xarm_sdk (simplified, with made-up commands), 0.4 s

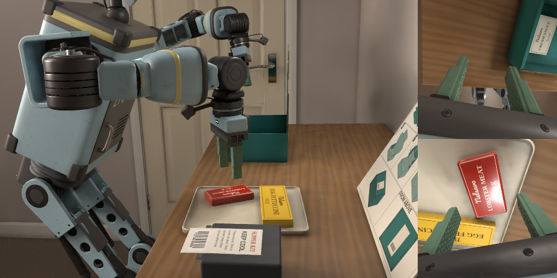R 471 -366 77, 1 0 -100, -45 89 0, 75. L 467 247 178, 18 -17 -97, -5 -98 17, 50. Base. Camera 584 -1270 390, -17 95 -26, 99 16 -5
right.set_servo_cartesian([471.4, -365.7, 77.3, -179.9, 0.5, -153.4])
right.set_gripper_position(577)
left.set_servo_cartesian([466.5, 247.4, 178.5, 170.1, -10.4, -0.9])
left.set_gripper_position(383)
base.move(0.0, 0.0, 0.0)

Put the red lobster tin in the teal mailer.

right.set_servo_cartesian([466.2, -369.7, 30.1, -179.9, 0.4, -153.3])
left.set_servo_cartesian([466.6, 247.3, 178.6, 170.1, -10.4, -0.9])
